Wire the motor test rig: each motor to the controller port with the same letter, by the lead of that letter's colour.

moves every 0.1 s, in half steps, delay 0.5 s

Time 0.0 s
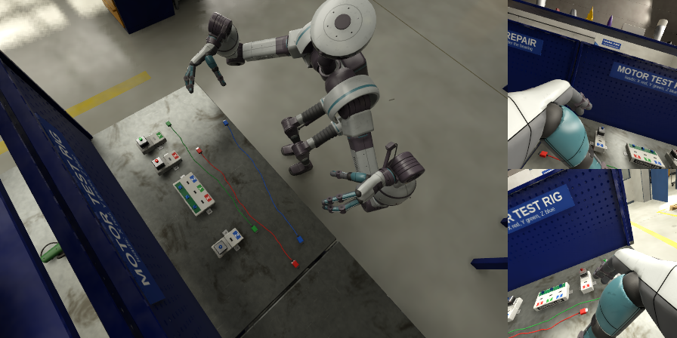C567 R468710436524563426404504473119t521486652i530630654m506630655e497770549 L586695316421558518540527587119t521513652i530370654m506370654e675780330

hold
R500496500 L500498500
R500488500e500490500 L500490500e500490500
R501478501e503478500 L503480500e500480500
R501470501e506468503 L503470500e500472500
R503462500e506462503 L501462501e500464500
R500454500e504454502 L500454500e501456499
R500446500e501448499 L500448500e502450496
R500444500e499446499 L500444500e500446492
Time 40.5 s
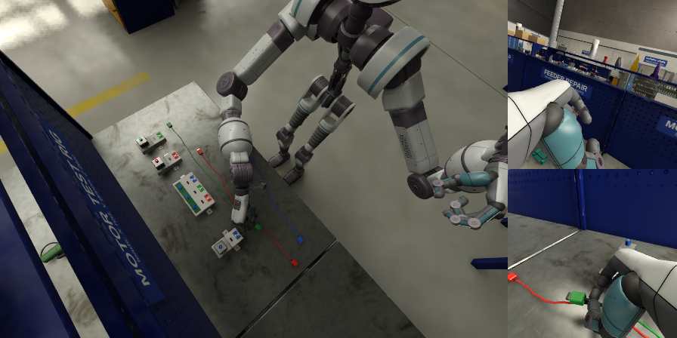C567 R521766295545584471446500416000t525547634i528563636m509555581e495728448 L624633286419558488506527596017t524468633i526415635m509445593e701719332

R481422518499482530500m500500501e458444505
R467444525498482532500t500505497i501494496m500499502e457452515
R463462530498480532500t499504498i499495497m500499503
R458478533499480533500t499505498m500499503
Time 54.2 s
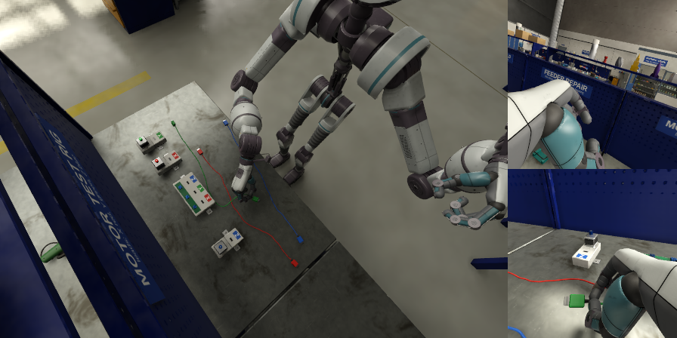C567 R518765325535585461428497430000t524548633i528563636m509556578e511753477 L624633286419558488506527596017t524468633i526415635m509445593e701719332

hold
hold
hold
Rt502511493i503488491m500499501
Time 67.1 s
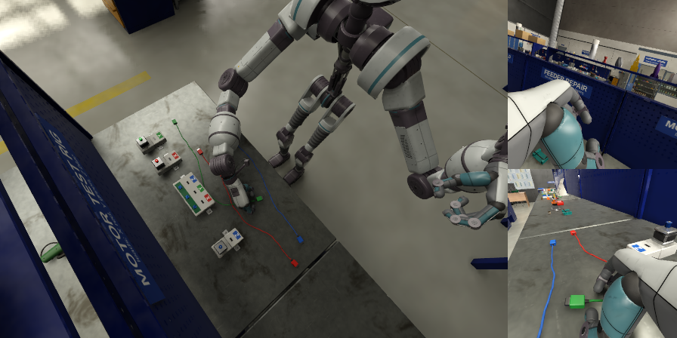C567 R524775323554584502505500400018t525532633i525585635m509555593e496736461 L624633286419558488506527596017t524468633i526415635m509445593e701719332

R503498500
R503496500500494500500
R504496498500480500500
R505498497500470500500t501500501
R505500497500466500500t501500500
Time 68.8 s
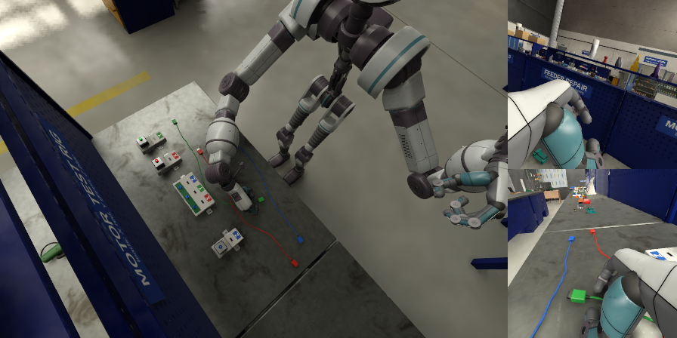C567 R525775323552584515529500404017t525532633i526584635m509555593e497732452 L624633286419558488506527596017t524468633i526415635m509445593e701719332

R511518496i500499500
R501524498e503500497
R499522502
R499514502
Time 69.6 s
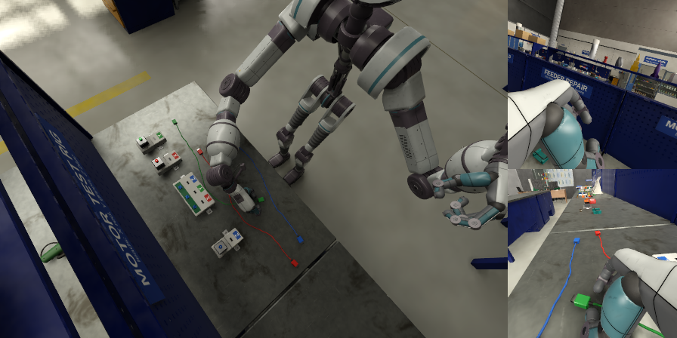C567 R528774323551584519533500406017t524532634i525585635m509555593e498731449 L624633286419558488506527596017t524468633i526415635m509445593e701719332

R500500500i500501500
R500484500
R499476502
R493482502
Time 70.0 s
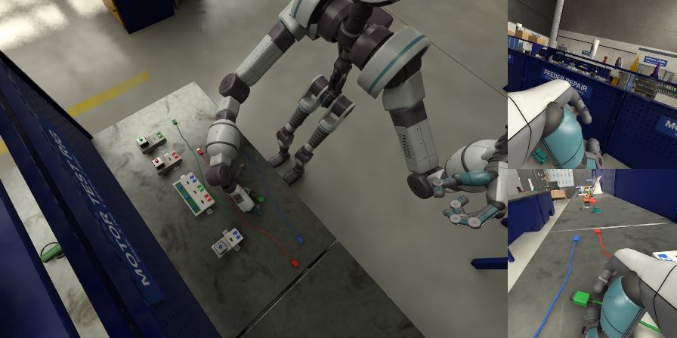C567 R527775323551584518533500406017t524532633i525584635m509555593e498730449 L624633286419558488506527596017t524468633i526415635m509445593e701719332

R493500505
R496514502
R500520500
R501520498
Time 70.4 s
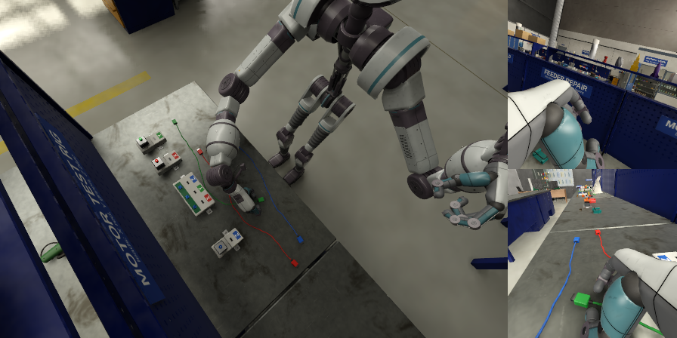C567 R527773323551584519533500406017t524532634i525585635m509555593e497730449 L624633286419558488506527596017t524468633i526415635m509445593e701719332

R500514500
hold
R502508501
hold
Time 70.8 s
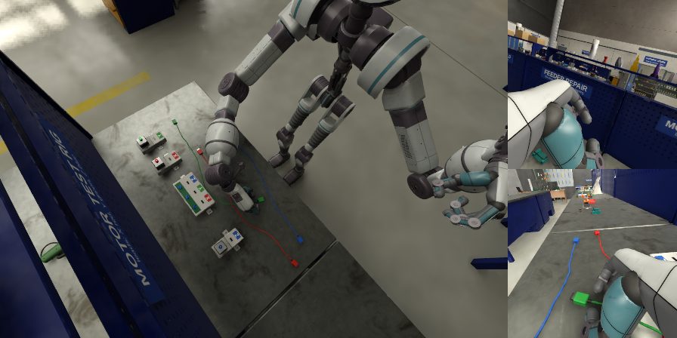C567 R526774323551584518533500406017t524532634i525585635m509555593e497730449 L624633286419558488506527596017t524468633i526415635m509445593e701719332

hold
Rt499503500i500497500
Rt499505500i500496500
Ri500496500
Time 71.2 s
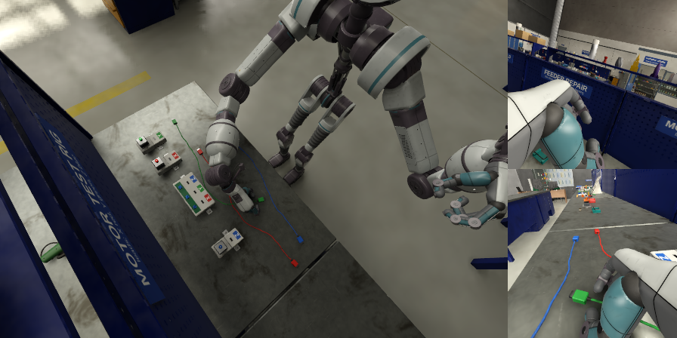C567 R526775323551584518533500406017t525532633i526585635m509555593e498731449 L624633286419558488506527596017t524468633i526415635m509445593e701719332

Ri500496500
Ri500496501
Ri500496501
Rt499502500i501496500
Rt499503500i501495500
Ri500495500
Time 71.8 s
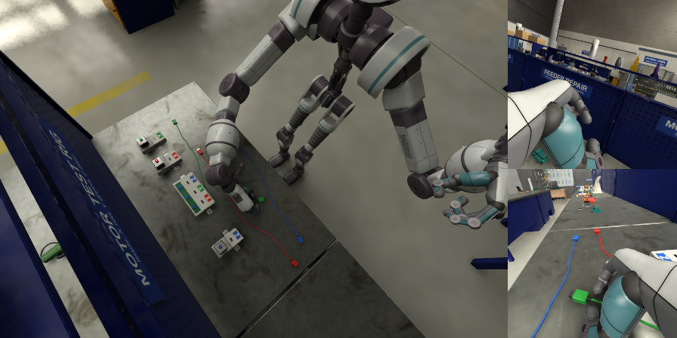C567 R526775323551584518533500406012t525535633i526581635m509555593e498731449 L624633286419558488506527596017t524468633i526415635m509445593e701719332

Rt499503500i500495500
Rt499503500i500495500
Rt499504500i501495500
Rt499504501i501496501
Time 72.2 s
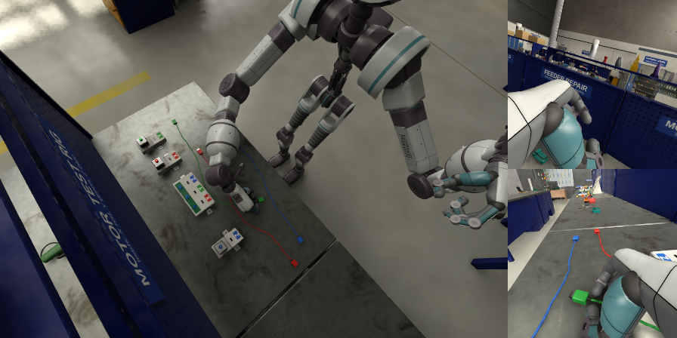C567 R526775323551584518533500406008t525537633i526577635m509555593e498731449 L624633286419558488506527596017t524468633i526415635m509445593e701719332

Rt499504501i501496500
Rt498504501i500495500
Rt498504501i500495499
Rt499504500
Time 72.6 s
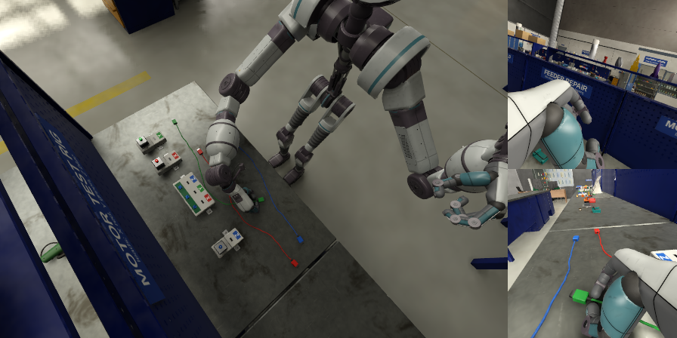C567 R526775323551584518533500406001t525540632i527570635m509555593e498731449 L624633286419558488506527596017t524468633i526415635m509445593e701719332

Rt499505500
R500508500t499505498i501494496
Rt501516492i504484489m500500497
Rt503525484i506475480m500499496
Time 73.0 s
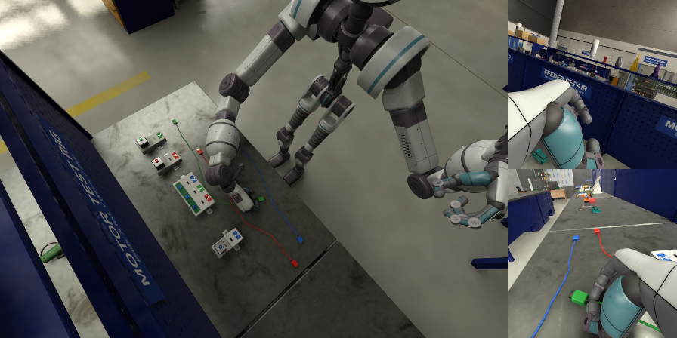C567 R526775323551584518533500406000t526544633i528566636m509555593e498731449 L624633286419558488506527596017t524468633i526415635m509445593e701719332

Rt503527482i506474478
Rm500500496
Rm500500496
Rt503527483m500500496
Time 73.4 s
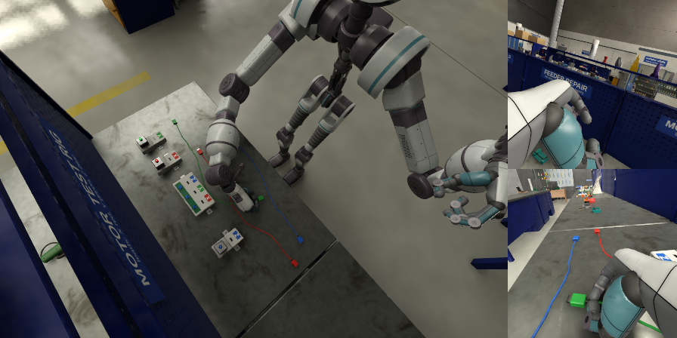C567 R526775323551584518533500406000t525546633i528565636m509555593e498731449 L624633286419558488506527596017t524468633i526415635m509445593e701719332

Ri507473478m500500496
R500506500
R500502500t504527482i507473477m500500496
R500498500
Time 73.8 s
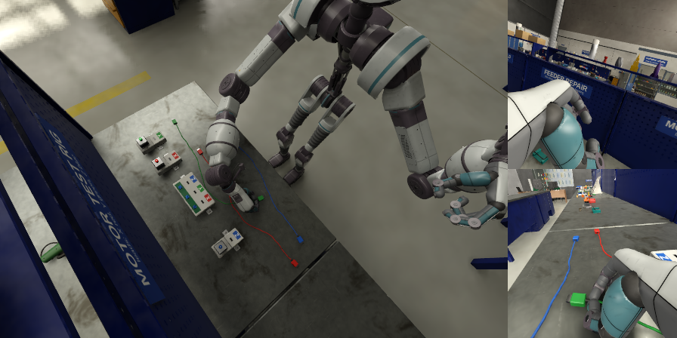C567 R526775323551584518533500406000t526547633i528564636m509554588e498731449 L624633286419558488506527596017t524468633i526415635m509445593e701719332

R500492500t503526484i506475479m500500497
R500484500t502522487i505478483m500501497
R502478501t501519489i504481485m500501497
R502472501t501515492i504484489m500501497
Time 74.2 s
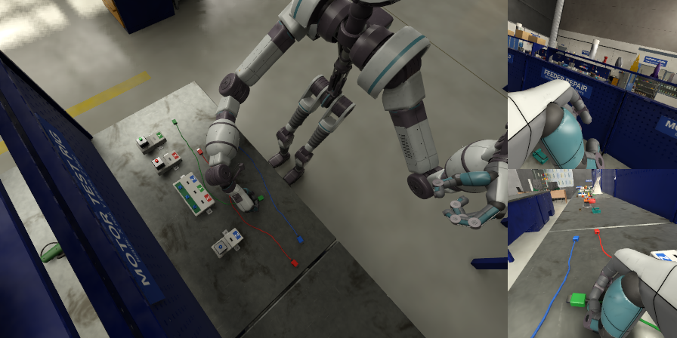C567 R526775323551584518533500406000t525547633i528564636m509554583e498731449 L624633286419558488506527596017t524468633i526415635m509445593e701719332

R500468500t500513493i503486490m500501498
R498472499m500501500
hold
hold
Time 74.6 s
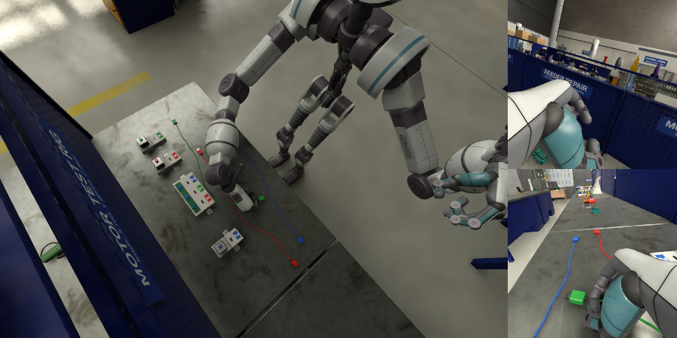C567 R526774323551584518533500406000t526548633i528563636m509555579e497730449 L624633286419558488506527596017t524468633i526415635m509445593e701719332

Rm500500501
hold
hold
hold
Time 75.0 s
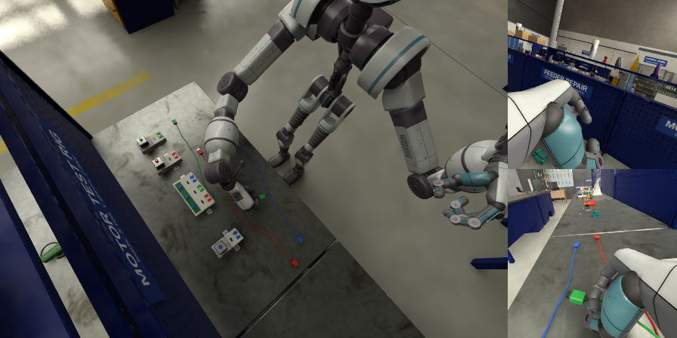C567 R526767323551584518533500406000t526548633i528563636m509556577e495729450 L624633286419558488506527596017t524468633i526415635m509445593e701719332

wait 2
R502518501
R502534501
R502536501
R498524499
R498518499
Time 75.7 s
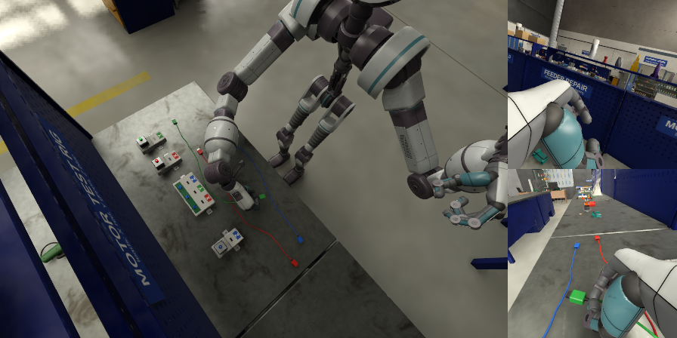C567 R526767323551584518533500406000t526548633i528563636m509556578e495729449 L624633286419558488506527596017t524468633i526415635m509445593e701719332

R500512500t500513493i503486490
Rt500507496i502494494m500499504
Rt499494500i499510498m500499507
Rt498485501i497520499m500499512
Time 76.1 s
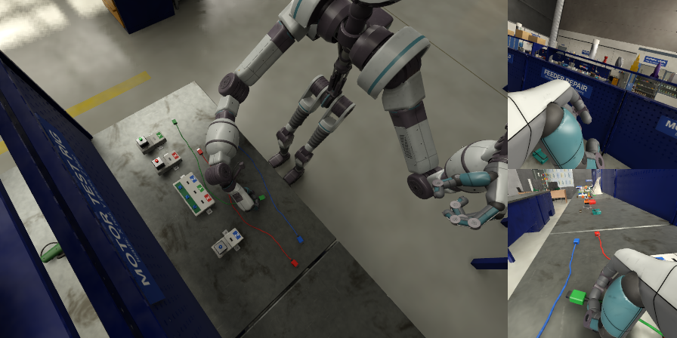C567 R526773323551584518533500406000t526548633i528563636m509556578e497730449 L624633286419558488506527596017t524468633i526415635m509445593e701719332

Rt498483502i496520500m500500508
Rm499500507
Rt499496499i499504500
hold
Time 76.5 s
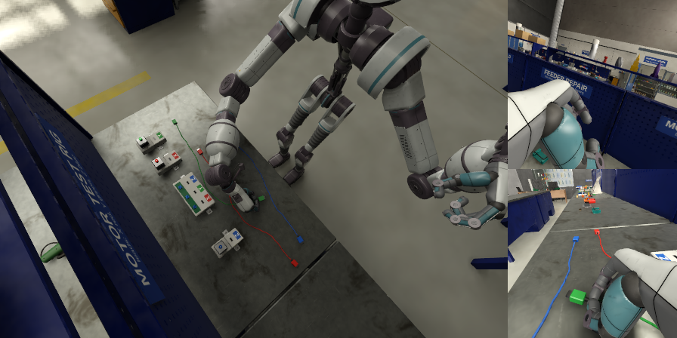C567 R526775323551584518533500406000t526547633i529565636m509555580e498731449 L624633286419558488506527596017t524468633i526415635m509445593e701719332

Ri500499500
hold
R500498500
R500490500e490492502
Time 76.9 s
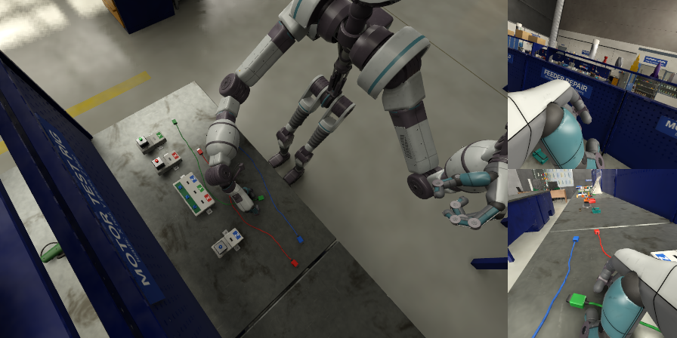C567 R526775323551584518533500406018t524531634i525585635m508555591e498731449 L624633286419558488506527596017t524468633i526415635m509445593e701719332

R500480500
R500484500
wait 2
R504500508
R506504515
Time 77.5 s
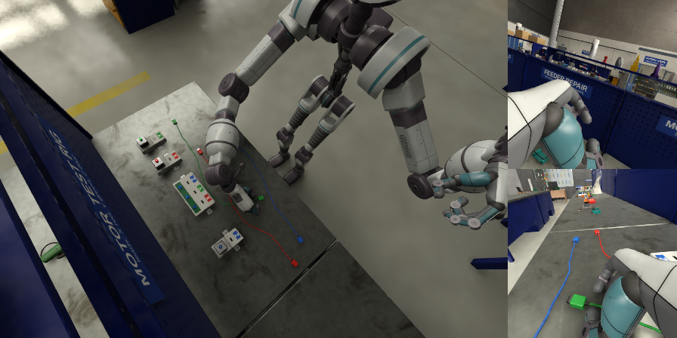C567 R526773323551584518533500406018t524531633i525585635m508555592e496730449 L624633286419558488506527596017t524468633i526415635m509445593e701719332

R503510513
R502514504
R500518500
R500518500
R500510500
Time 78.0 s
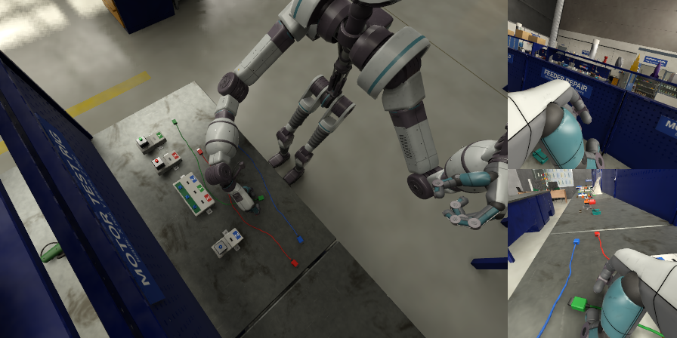C567 R527772324551584518533500406018t524531633i525585635m508555592e496730451 L624633286419558488506527596017t524468633i526415635m509445593e701719332

R500508500
Rt500501501
hold
Ri500499501
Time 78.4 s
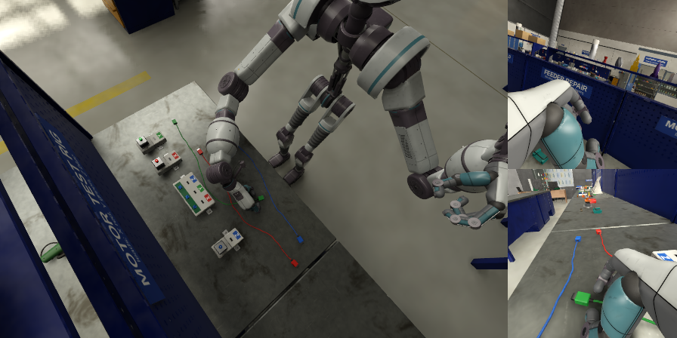C567 R527775326551584518533500406018t524531633i525585635m508555592e497731452 L624633286419558488506527596017t524468633i526415635m509445593e701719332

Rt499504501i500496501
Rt499505500
Ri501495500
Ri501495500
Rt499502500
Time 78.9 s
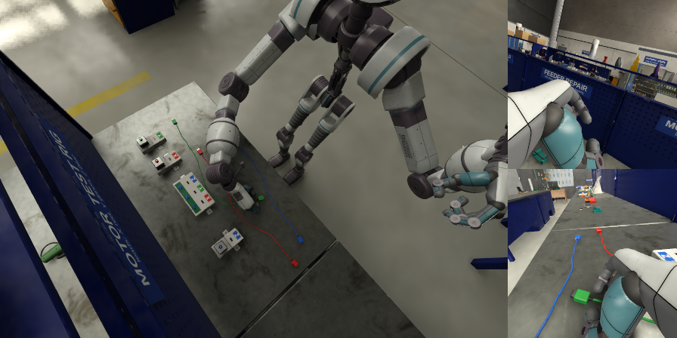C567 R527775325551584518533500406018t525532633i525584635m508555592e497731451 L624633286419558488506527596017t524468633i526415635m509445593e701719332

Ri500495500
Rt499503500i500495500
hold
Rt499503501i501496501
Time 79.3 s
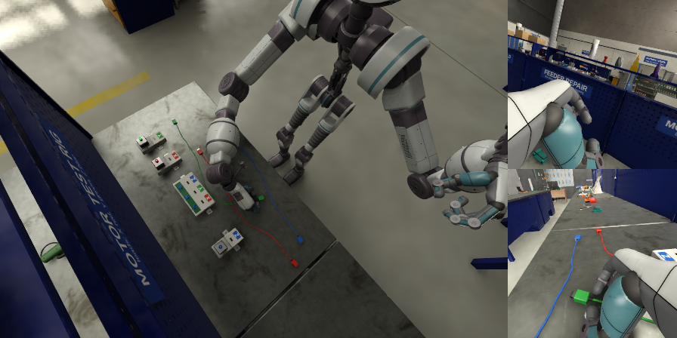C567 R527775325551584518533500406012t525535633i526580635m508555592e497731451 L624633286419558488506527596017t524468633i526415635m509445593e701719332

Rt498504501i500496501
Ri500496500
Rt498504500i500495500
Rt499504500i501495500
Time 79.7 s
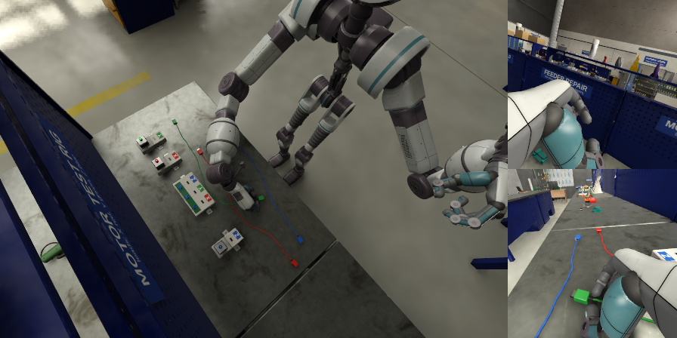C567 R527775325551584518533500406007t526537633i527574635m508555592e497731451 L624633286419558488506527596017t524468633i526415635m509445593e701719332

Rt499504500i501495499
Rt499504500i501495499
Rt498504501
hold
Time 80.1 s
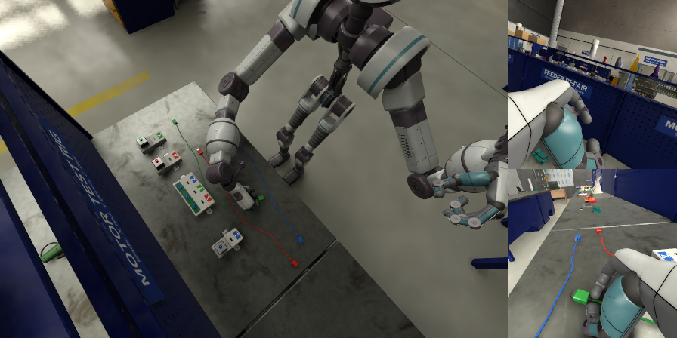C567 R527775325551584518533500406001t526541633i527570636m508555592e497731451 L624633286419558488506527596017t524468633i526415635m509445593e701719332

Rt498500500i500499499
Rt499503498i501495497m500500499
Rm500500498
hold
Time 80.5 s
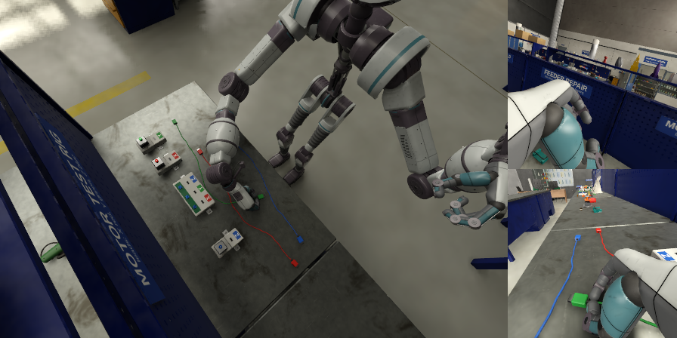C567 R527775325551584518533500406000t526544633i528565636m508555592e497731451 L624633286419558488506527596017t524468633i526415635m509445593e701719332

Rt499504499m501499498
Rt499505499
Ri501495497m500500498
R501504498t499506498i501494496
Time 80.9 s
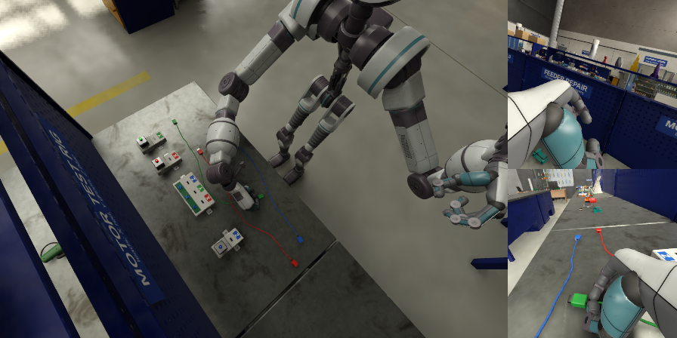C567 R527775325551584518533500406000t526544633i528564636m508555592e497731451 L624633286419558488506527596017t524468633i526415635m509445593e701719332

R501500498
R503494500t499507498i501493496m500500499
R500488500t500507497
R500480500t500508496i501492495m500500498
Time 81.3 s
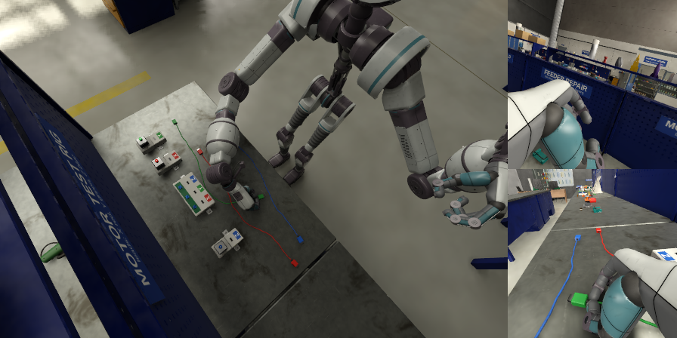C567 R527775325551584518533500406000t526544633i529564636m509554590e497731451 L624633286419558488506527596017t524468633i526415635m509445593e701719332

R500476500t500509496i501491494m500500497
R500470500m500500497
R500470500t500510496i500490494m500500497
R500480500t501511495m500500497
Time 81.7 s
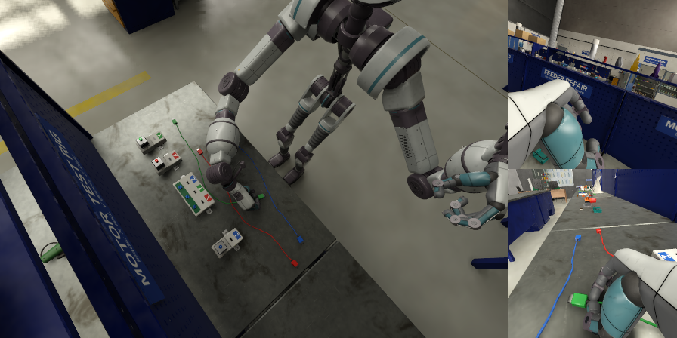C567 R527775325551584518533500406000t525545633i529564636m508555588e497732452 L624633286419558488506527596017t524468633i526415635m509445593e701719332

Rt501512494i500489493
hold
R500500500t502513494i502488493m500501498
R500492500499500502500i503487492
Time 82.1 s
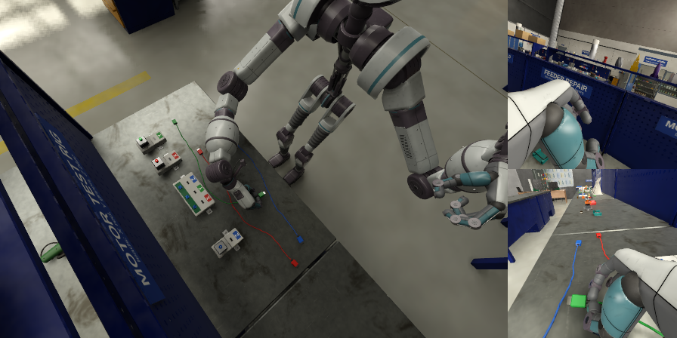C567 R527769325551584518533500406000t525545634i531564636m508555585e495730452 L624633286419558488506527596017t524468633i526415635m509445593e701719332

R500454500498500506500t503514493m500501498
R499416502496500512500t502515492i502486490
R487402503491498521500m500500499e460454509
R475416508489498527500t503516492i503485490e456452513
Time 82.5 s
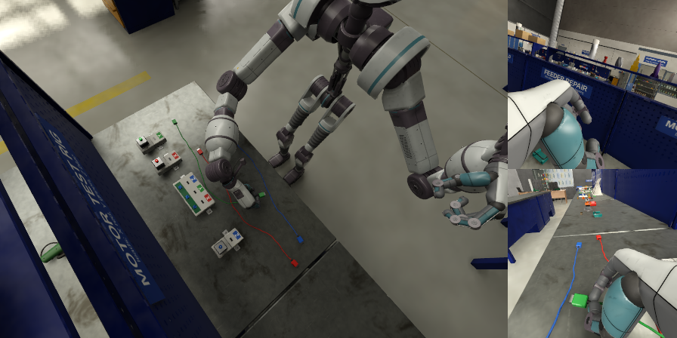C567 R527767325551584518533500406000t523545634i528563635m508555582e495729452 L624633286419558488506527596017t524468633i526415635m509445593e701719332

R458438510486498530500t503516491e458458520
R449460513485498531500t503517491i503484489m500499501
R443474513486498533500t503517490
R440480514485498534500t503518490i503483488
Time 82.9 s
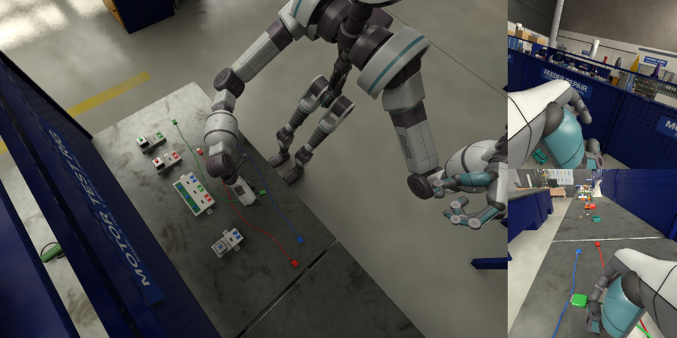C567 R526755325546588516533500406000t523545634i528563636m508556580e492726452 L624633286419558488506527596017t524468633i526415635m509445593e701719332

R440484514485496534500t503516491i503484489m500501499
R440486514485498534500t503515492i503486490m500501498
R443486513485498534500
R442488515485498534500
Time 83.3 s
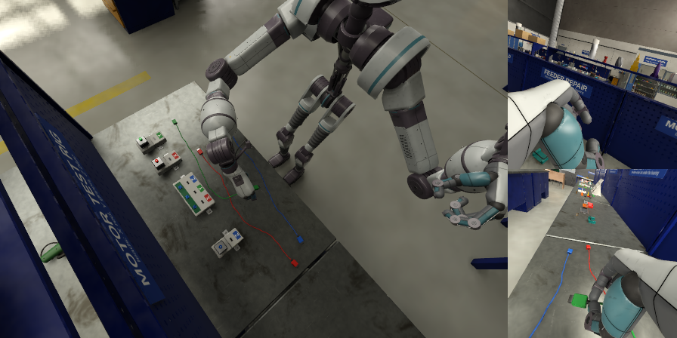C567 R516744327524597506535498406000t524545634i528563636m508555580e483717457 L624633286419558489506527596017t524468633i526415635m509445593e701719332

R440488514485498534500
R440488514485498534500
R440490514485498534500
R439490515485498534500
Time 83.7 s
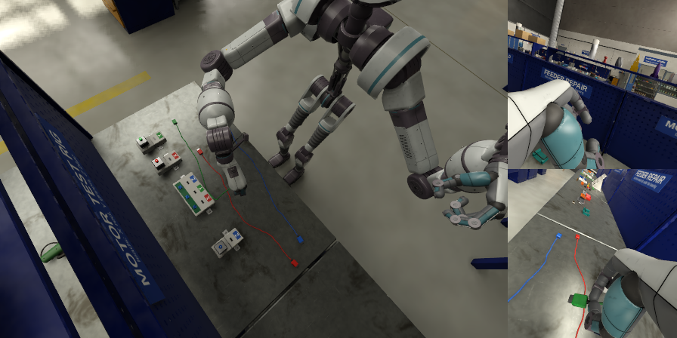C567 R503740330499600496537496407000t523545634i528563636m508556579e477713463 L624633286419558488506527596017t524468633i526415635m509445593e701719332

R442490515485498534500
R440492514485498534500
R440498511484498536500t503516491i504484489
R440506508482498535500
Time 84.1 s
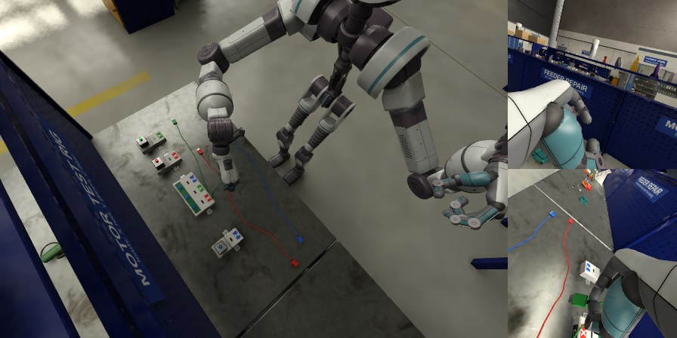C567 R489737332474595485539496408000t523545634i528563636m508556579e473710472 L624633286419558488506527596017t524468633i526415635m509445593e701719332

R439522502484498533500t503519489i504482487
R441540494486498533500t504522487i505480485
R450560485487498528500t504525485i505477483e520534511
R462568477491500521500t505526484i506477482e523538500
